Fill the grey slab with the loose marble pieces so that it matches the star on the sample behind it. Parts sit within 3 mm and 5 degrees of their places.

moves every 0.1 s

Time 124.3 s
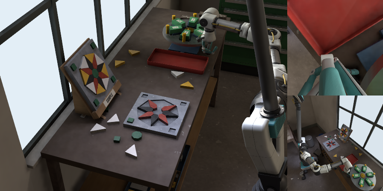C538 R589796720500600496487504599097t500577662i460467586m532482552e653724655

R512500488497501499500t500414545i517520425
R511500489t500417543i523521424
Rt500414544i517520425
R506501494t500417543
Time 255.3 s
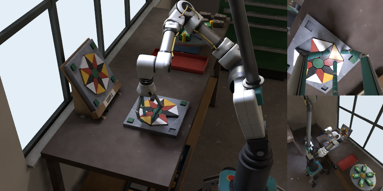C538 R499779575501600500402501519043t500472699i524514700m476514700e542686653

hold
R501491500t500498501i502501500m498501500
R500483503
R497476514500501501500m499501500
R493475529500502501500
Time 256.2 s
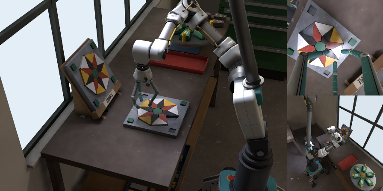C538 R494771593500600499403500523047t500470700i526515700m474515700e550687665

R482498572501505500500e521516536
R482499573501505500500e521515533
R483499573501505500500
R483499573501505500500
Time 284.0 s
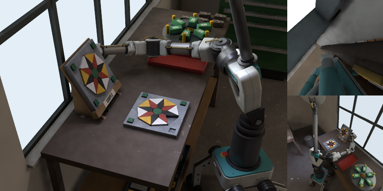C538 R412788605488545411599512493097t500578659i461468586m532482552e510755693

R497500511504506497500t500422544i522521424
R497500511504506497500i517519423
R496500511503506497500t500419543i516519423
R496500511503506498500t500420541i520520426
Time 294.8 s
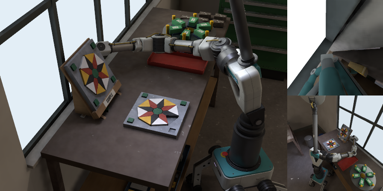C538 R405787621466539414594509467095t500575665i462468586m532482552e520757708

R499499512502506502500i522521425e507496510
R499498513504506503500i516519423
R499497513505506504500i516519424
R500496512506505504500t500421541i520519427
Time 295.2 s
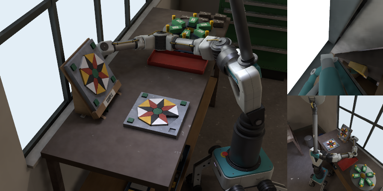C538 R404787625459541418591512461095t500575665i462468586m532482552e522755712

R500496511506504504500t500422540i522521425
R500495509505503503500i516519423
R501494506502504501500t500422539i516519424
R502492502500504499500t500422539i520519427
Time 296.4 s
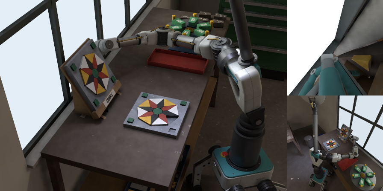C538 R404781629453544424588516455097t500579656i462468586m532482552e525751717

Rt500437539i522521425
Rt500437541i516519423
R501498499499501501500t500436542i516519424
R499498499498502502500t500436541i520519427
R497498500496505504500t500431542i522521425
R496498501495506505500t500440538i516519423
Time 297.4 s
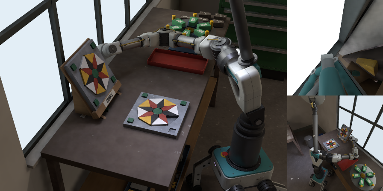C538 R400780630443534425582519446097t500579656i462468586m532482552e528754719

R499502500498504507500t500436541i516519424
R500504499500502507500t500436542i520519427
R501505498502500508500t500433542i522521425
R502505497504499508500t500430542i516519423e500505498
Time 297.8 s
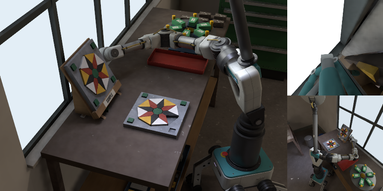C538 R399781630438529427579524443096t500578659i462468586m532482552e529756720

R502503498505499508500t500438538i516519424
R502499502505501507500t500432541i520519427
R502496506506502506500t500439538i522521425
R502495509507503506500t500437539i516519423
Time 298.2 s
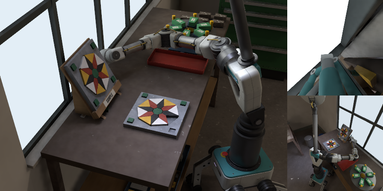C538 R399782631436527428577533445097t500578658i462468586m532482552e530755721

R502493510508503507500t500435541i516519424
R503493509509503507500t500429544i520519427
R502492509510503508500t500420547i522521425
R503491508511503508500t500414547i516519423
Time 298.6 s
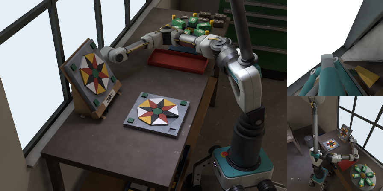C538 R399781635432529433572544446096t500577660i462468586m532482552e532753723

R503491507511502509500t500420544i516519424
R504491506512502509500t500421542i520519427
R503491507512501509500i522521425
R503492506512501508500t500420541i516519423
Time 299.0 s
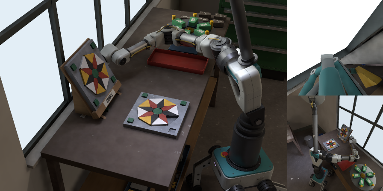C538 R399779638428531438566557451094t500574665i462468586m532482552e534753725

R503492504509501506500i516519424
R503491502504502504500t500428538i520519427
R502489501498502501500t500432536i522521425
R502487501495502500500t500439533i516519423
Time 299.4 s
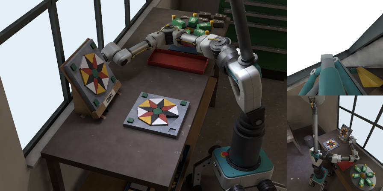C538 R399776640425531441562563454095t500575664i462468586m532482552e535754726

R502485500495501499500t500441533i516519424
R502485500497501500500i520519427
R502486499t500437538i522521425
R502490499500500501500t500437540i516519423
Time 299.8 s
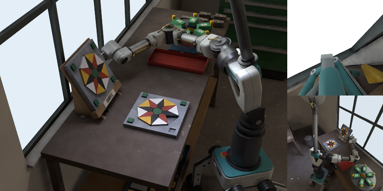C538 R399772640425529441562561450097t500579656i462468586m532482552e535753726

Rt500433542i516519424
R502497499t500430544i520519427
Rt500440539i522521425
Rt500438539i516519423
Rt500432540i516519424
Rt500439538i520519427
R502499498499500500500t500440538i522521425
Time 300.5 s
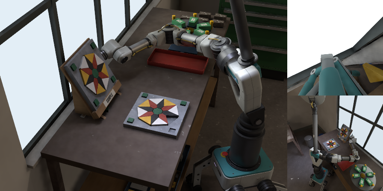C538 R399771640425529441562561450097t500579657i462468586m532482552e535753726

R502501498495501498500t500436541i516519423
R503504497490501495500t500431543i516519424
R503508496486502492500t500430543i520519427
R504510495484502490500t500438538i522521425
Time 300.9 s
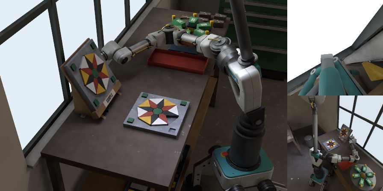C538 R399773639425527439564552444096t500578659i462468586m532482552e536754726

R504512494486501491500t500432540i516519423
R504512494490500493500t500438537i516519424
R503511493497499497500t500440539i520519427
R503510493503498500500t500436541i522521425
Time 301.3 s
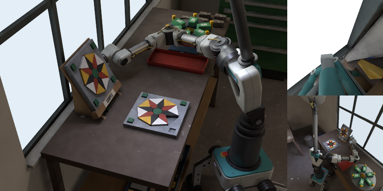C538 R400777638427526437568541439097t500579656i462468586m532482552e535755726

R502508493508497503500i516519423
R502506493510496505500t500436541i516519424
R503503496511496506500t500431543i520519427
R503498500511497506500t500440538i522521425
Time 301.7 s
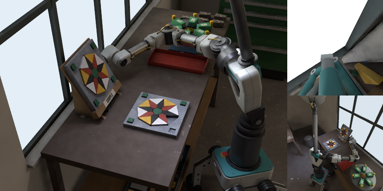C538 R400779637428528436568551446096t500577660i462468586m532482552e534754725

R503495503511498506500t500435539i516519423
R503494505512498506500t500442536i516519424
R504493504513498507500t500434540i520519427
R504493504514498507500t500427544i522521425
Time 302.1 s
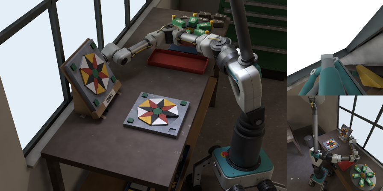C538 R400778639428532439565562455097t500579656i462468586m532482552e535752726

R504493504514498507500t500419548i516519423
R504493504514497507500t500418548i516519424
R504493504514497507500t500423543i520519427
R504493503513497507500t500433536i522521425
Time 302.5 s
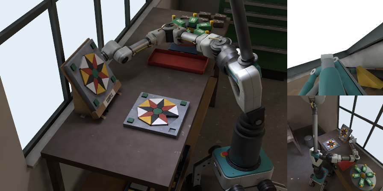C538 R401777640427535441561571466095t500575664i462468586m532482552e535751727

R503492501t500428538i516519423
R503491498503499503500t500422541i516519424
R503488498499499502500t500425542i520519427
R503486498t500432540i522521425
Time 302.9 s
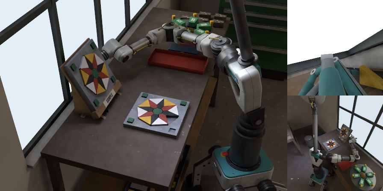C538 R401774641426535442558576471097t500578659i462468586m532482552e536750727

R503485498499499502500t500435540i516519423
R503484497500498503500t500431542i516519424
R503485496502498504500t500438538i520519427
R503487496503497504500t500432540i522521425
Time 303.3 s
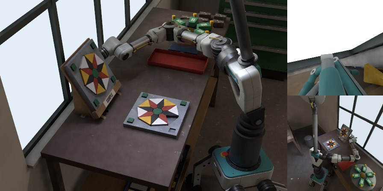C538 R402769640426533441557578473097t500578658i462468586m532482552e536748728

R503491496503498503500t500435539i516519423
Rt500442537i516519424
R502496498501499501500t500437538i520519427
Rt500437540i522521425
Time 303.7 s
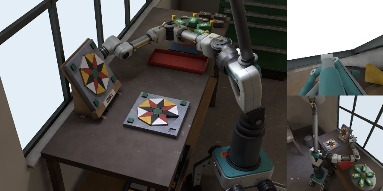C538 R402768639427533440556579475097t500579656i462468586m532482552e536748728

Rt500433542i516519423
Rt500430543i516519424
Rt500440538i520519427
R501501500496502497500t500437539i522521425
R500503502491504494500t500432542i516519423
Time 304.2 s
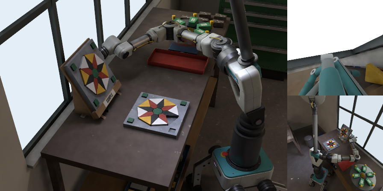C538 R402768640427532440556578473097t500579656i462468585m532482552e536747728

R499506503487506491500t500431543i516519424
R499508503486507490500t500441538i520519427
R500510502489506491500t500437538i522521425
R500512500494504493500t500437540i516519423
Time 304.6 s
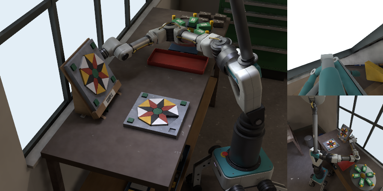C538 R401771641426532441562568460097t500579656i462468585m532482552e536750728

R500513498500502495500t500433543i516519424
R501513496504501497500t500432542i520519427
R501512495507500499500t500439537i522521425
R502510495508499500500t500440538i516519423
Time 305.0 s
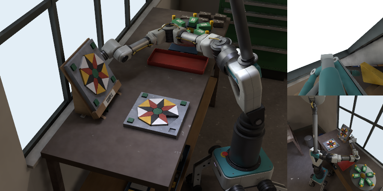C538 R401776640427536443563567461097t500579656i462468585m532482552e535751727

R502506497509498501500t500433542i516519424
R503501500510497501500t500430543i520519427e497491499
R504498502511497502500t500440538i522521425
R505497504512497502500t500435540i516519423
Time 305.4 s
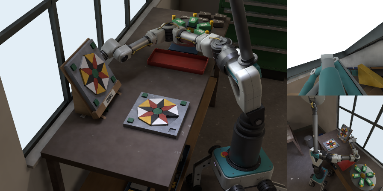C538 R401777641428541445563572471097t500578658i462468585m532482552e534749726

R505497504512497502500t500439538i516519424
R505497505512497502500t500425543i520519427
R505496505512497502500t500420545i522521425
R504497505512497502500t500413548i516519423
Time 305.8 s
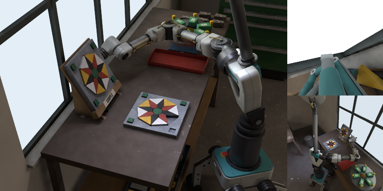C538 R402777643428546448562576482095t500576662i462468585m532482552e534747727

R504497506511497501500t500429541i516519424
R504497506511497501500t500438535i520519427
R504497506510498501500i522521425
R505498506510498500500t500432538i516519423
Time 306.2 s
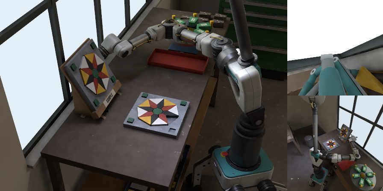C538 R403777645429551452562579493096t500577660i462468585m532482552e534745727

R505498506510498500500t500424542i516519424
R505498505510497500500t500415546i520519427
R504499505510497501500t500426542i522521425
R504498504509497501500t500437536i516519423
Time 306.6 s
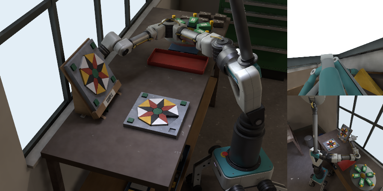C538 R404777648430556455561579503095t500576662i462468585m532482552e534743727

R503495503t500441534i516519424
R502491501502500500500t500434539i520519427
R501487500499500500500t500428542i522521425
R501485499498500500500t500437538i516519423
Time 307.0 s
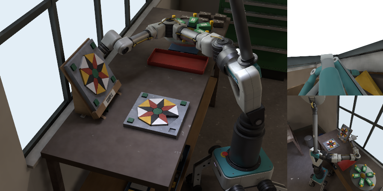C538 R404776648430557456561579506096t500577660i462468585m532482552e534742727

R500484497496501500500t500432540i516519424
R499485495495501500500t500438537i520519427
R498487494494502501500t500440539i522521425
R498489493493502501500t500434542i516519423
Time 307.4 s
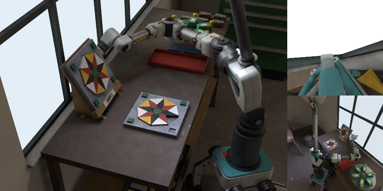C538 R404771647430554454561579501097t500578658i462468585m532482552e534742727

Rt500430543i516519424
R500495497t500440537i520519427
R501497498t500434539i522521425
Rt500442537i516519423
Rt500438539i516519424
Rt500437540i520519427
